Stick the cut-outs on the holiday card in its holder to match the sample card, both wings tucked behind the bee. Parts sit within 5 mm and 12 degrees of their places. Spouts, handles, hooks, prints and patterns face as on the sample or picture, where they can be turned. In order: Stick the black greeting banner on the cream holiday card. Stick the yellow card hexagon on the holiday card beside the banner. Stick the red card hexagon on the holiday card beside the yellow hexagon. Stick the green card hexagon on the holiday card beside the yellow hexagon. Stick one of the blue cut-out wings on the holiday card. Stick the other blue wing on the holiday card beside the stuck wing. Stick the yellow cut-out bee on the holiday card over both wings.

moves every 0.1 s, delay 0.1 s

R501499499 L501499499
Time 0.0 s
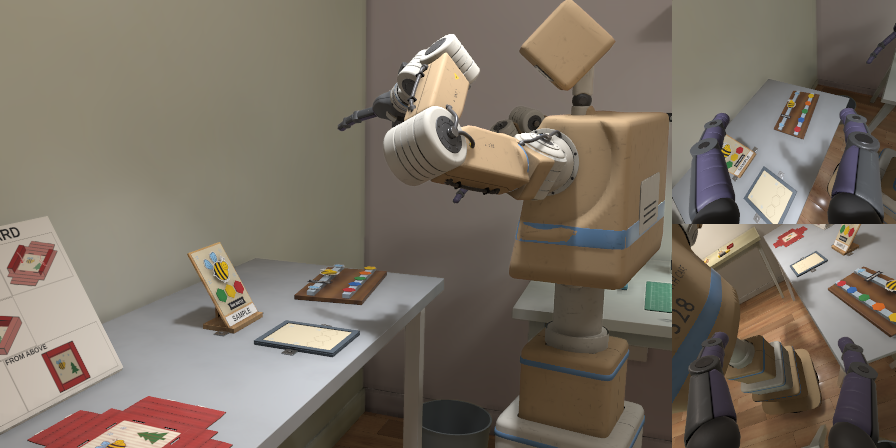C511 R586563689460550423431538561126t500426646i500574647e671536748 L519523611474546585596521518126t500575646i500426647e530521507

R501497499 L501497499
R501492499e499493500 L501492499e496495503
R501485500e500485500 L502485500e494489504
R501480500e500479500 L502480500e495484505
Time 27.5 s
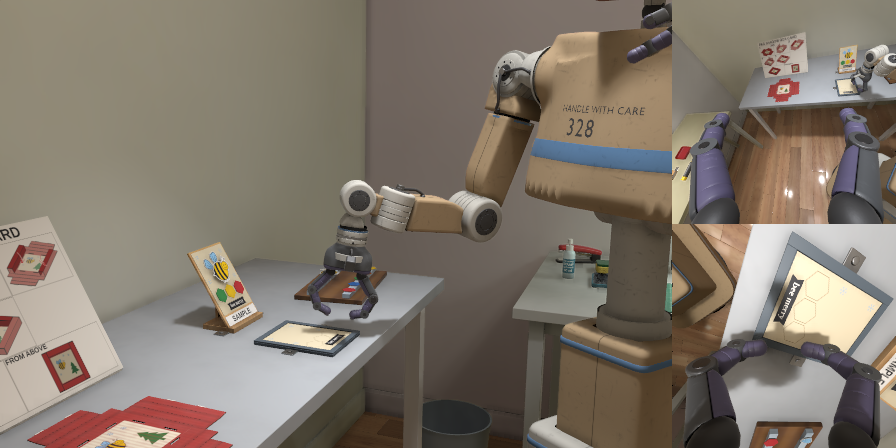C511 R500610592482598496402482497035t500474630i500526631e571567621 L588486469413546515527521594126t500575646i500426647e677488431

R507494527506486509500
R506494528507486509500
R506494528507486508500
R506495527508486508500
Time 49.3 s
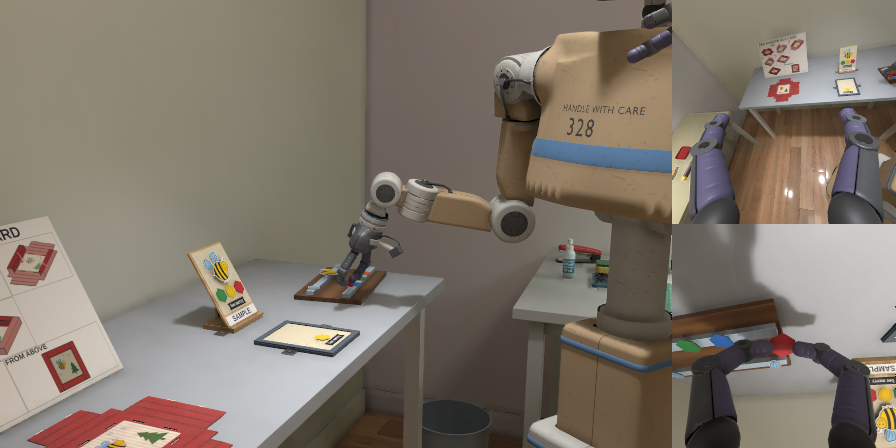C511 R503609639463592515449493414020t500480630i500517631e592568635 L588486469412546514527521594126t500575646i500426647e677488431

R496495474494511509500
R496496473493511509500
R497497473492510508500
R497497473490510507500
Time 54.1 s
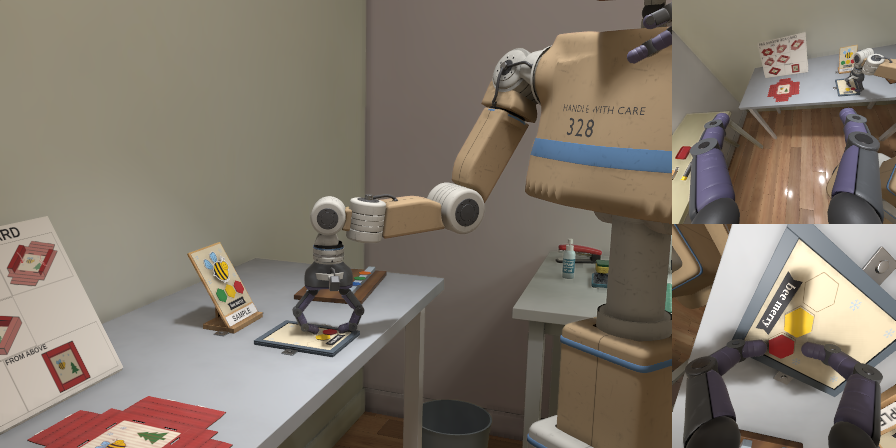C511 R494619589500600501401500489039t500472630i500528631e557560610 L588486469412546514527521594126t500575646i500426647e677488431

R501491502t500497500i500502501
R501487506499500504500t500501500i500499500
R503486511499499508500t500502499i500497499
R506485519500499512500
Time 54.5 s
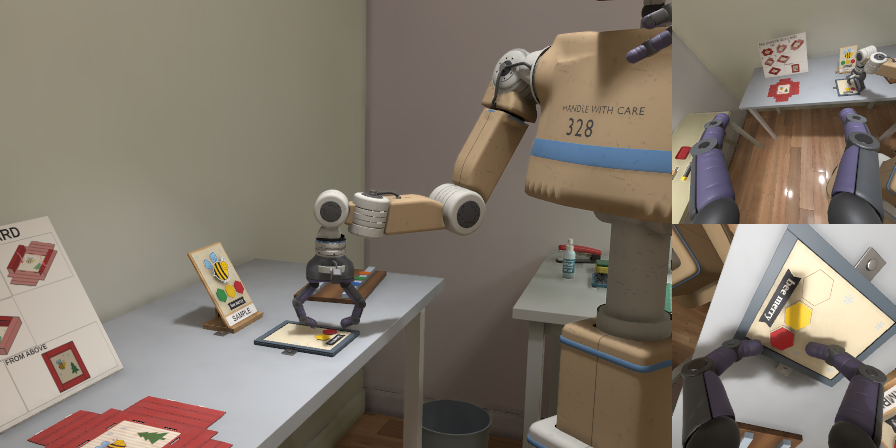C511 R494615590496600500401496488045t500470631i500530631e558561612 L588486469413546515527521594126t500575646i500426647e677488431

R508485527500499516500
R510485535501498518500
R511486542504498518500
R511488545506499518500
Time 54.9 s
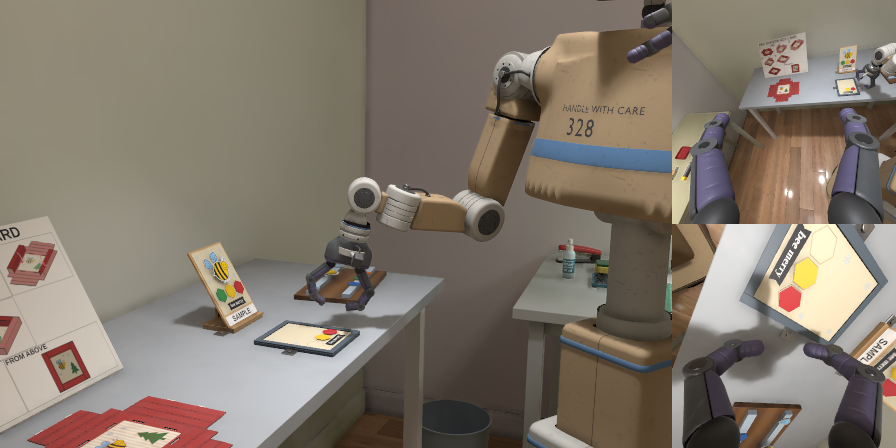C511 R498608605469595502406470485041t500471630i500529630e575567630 L588486469412546515527521594126t500575646i500426647e677488431

R511490547508500517500
R511492546510500515500
R511494546511500513500
R511497545510501506500
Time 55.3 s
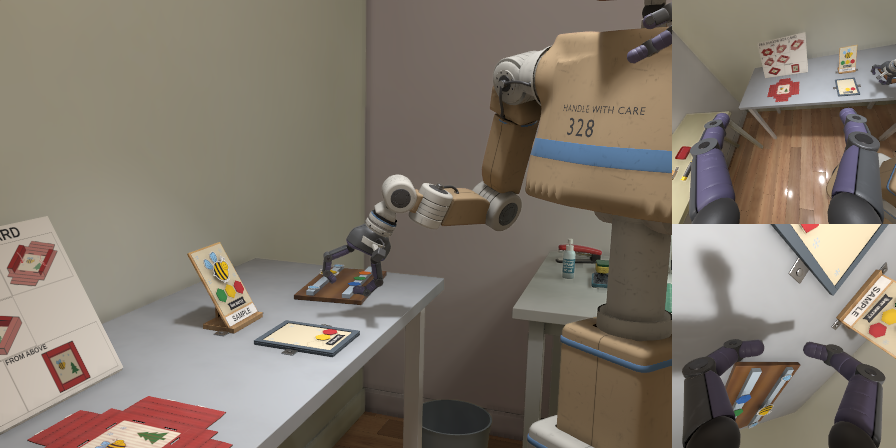C511 R502604625448584514415451479041t500471630i500528630e586562653 L588486469412546515527521594126t500575646i500426647e677488431

R509499545509501499500
R507500545506501492500
R507501547503501486500
R510504549500501482500
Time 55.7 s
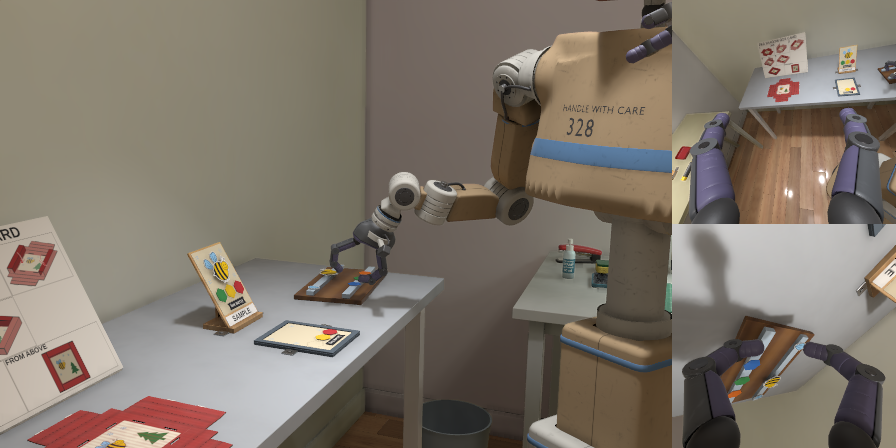C511 R505604642454586522412459476041t500471630i500528630e593563653 L588486469413546514527521594126t500575646i500426647e677488431

R510505548497500480500
R509506547495499481500
R508507546493499482500
R507507539491499483500
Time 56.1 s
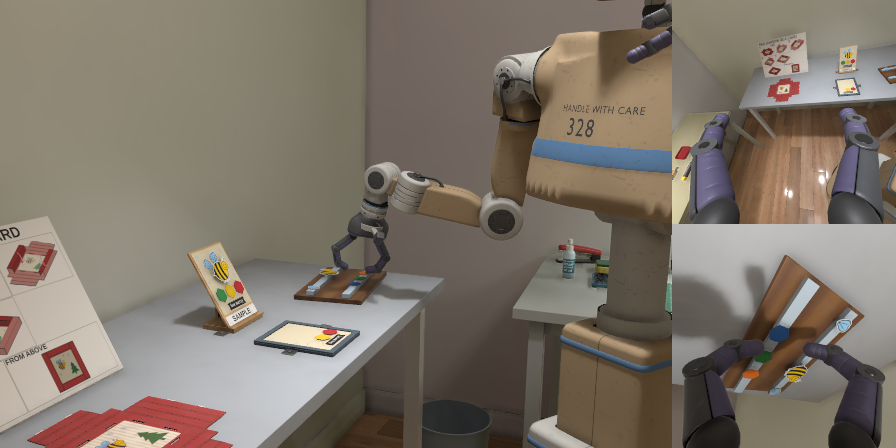C511 R510607663479596516404483476041t500471630i500528630e586568636 L588486469413546514527521594126t500575646i500426647e677488431

R506506531489499485500
R504505521491499489500
R503504512493499492500
R502502505
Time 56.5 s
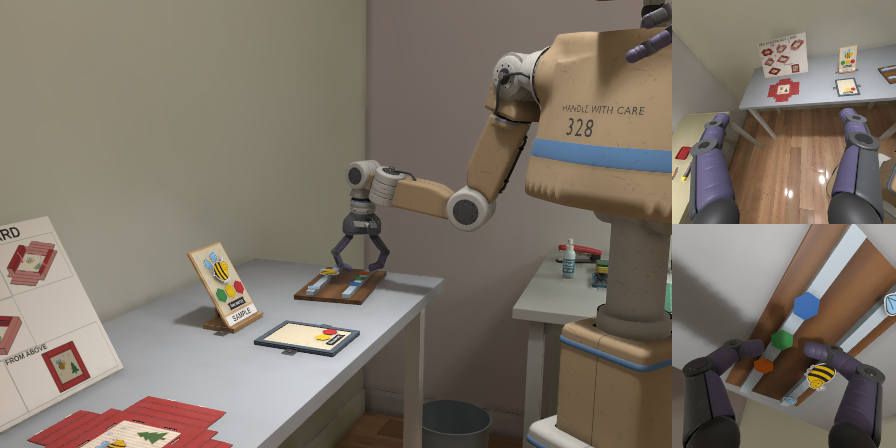C511 R512610675498600502403499476041t500471630i500528630e571565639 L588486469412546514527521594126t500575646i500426647e677488431

hold
hold
hold
hold
R500505502t500506500i500495500
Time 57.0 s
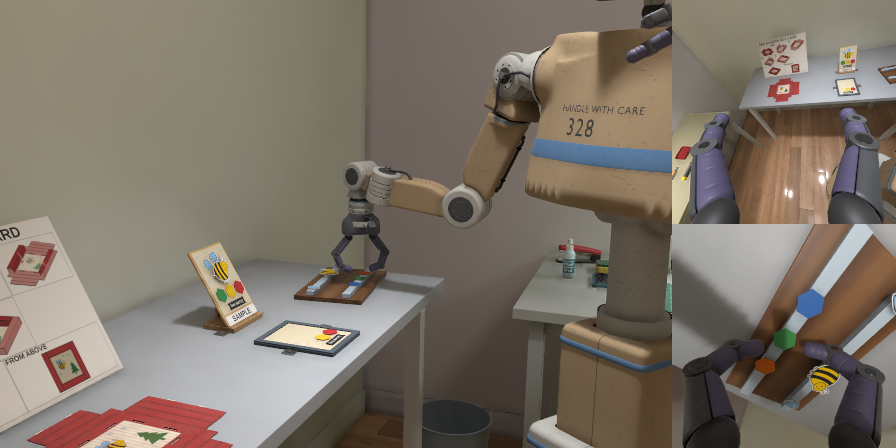C511 R513611675500600501403500476041t500471630i500528630e569564640 L588486469413546514527521594126t500575646i500426647e677488431

R500511502
R500510501i500495500
R500506501t500502500i500495500
R501503501t500502500i500495500
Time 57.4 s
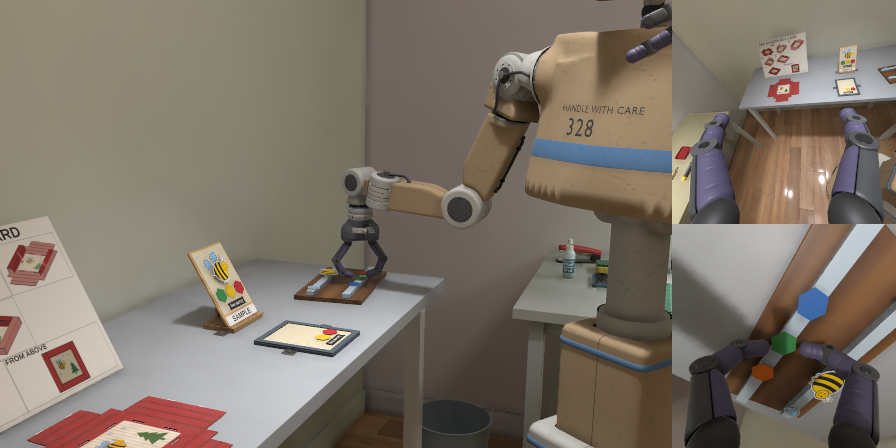C511 R512615676500600500403500476030t500477630i500523630e569564640 L588486469413546514527521594126t500575646i500426647e677488431

Rt500502500i500495500
R501499500t500503500i500495500
Rt500503500i500498500
Rt500504500i500501500
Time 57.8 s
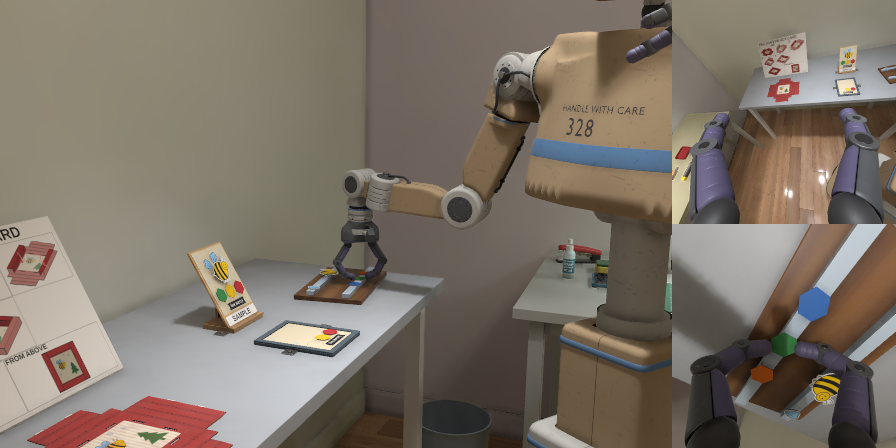C511 R512615676500600501403500476023t500479630i500519631e569564639 L588486469413546514527521594126t500575646i500426647e677488431

Rt500499500i500499500
Rt500500499i500496499
hold
Rt500501499
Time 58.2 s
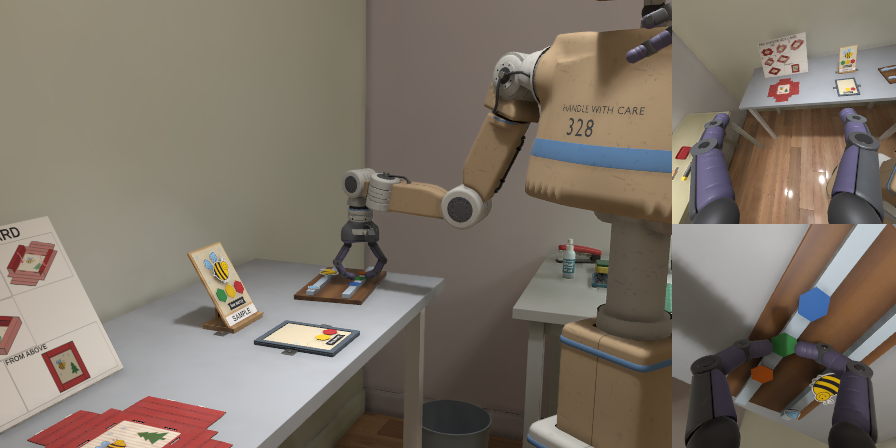C511 R512615676500600501403500476022t500480630i500518631e569564639 L588486469413546514527521594126t500575646i500426647e677488431

Ri500496499
hold
hold
R502499500507500501500
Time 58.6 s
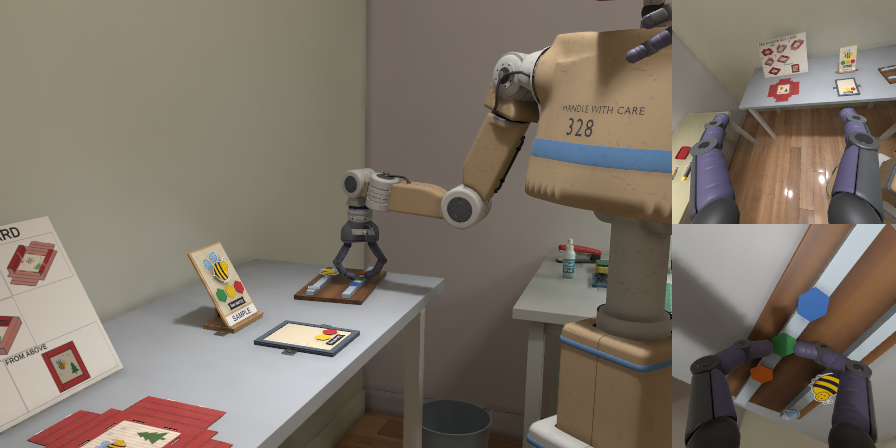C511 R512615676500600501403500476021t500480629i500518631e569564639 L588486469413546514527521594126t500575646i500426647e677488431

R502498500513500503500
R502496499513500504500
R501494499511500503500
R500493499509500503500t500502500
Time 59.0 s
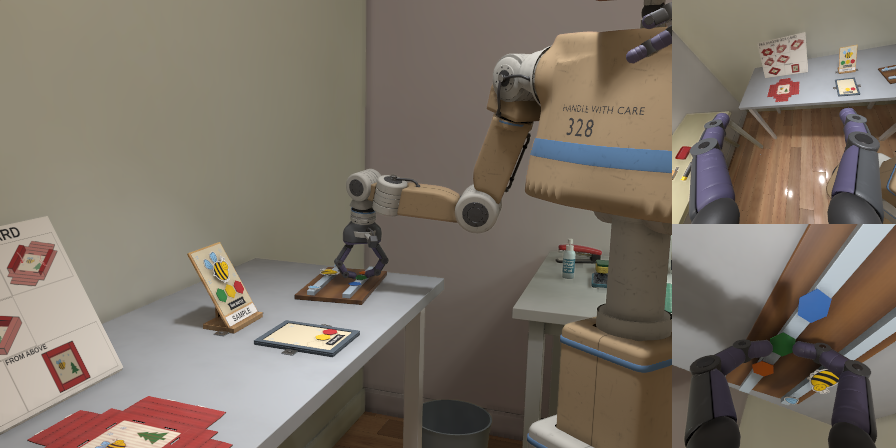C511 R512614676496598517403500476021t500480630i500517631e576565641 L588486469413546514527521594126t500575646i500426647e677488431

R500492500507500502500i500497499
R501495500
hold
hold
